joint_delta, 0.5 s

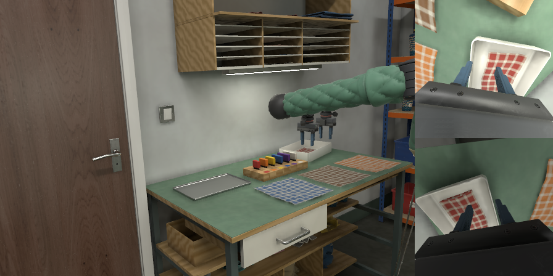R joints 83 48 -97 88 85 -77 -58, 862 -334 904, 1 0 -100, -99 -15 -1, 50. L joints 79 13 -92 80 79 -83 -14, 831 -124 903, 1 0 -100, 99 15 1, 51. Torso joints 736. Base. Camera -427 1423 1346, 81 -55 -19, -57 -82 -6

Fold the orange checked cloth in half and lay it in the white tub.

R492581494630470501578500 L496512485601489496557500 B500500500
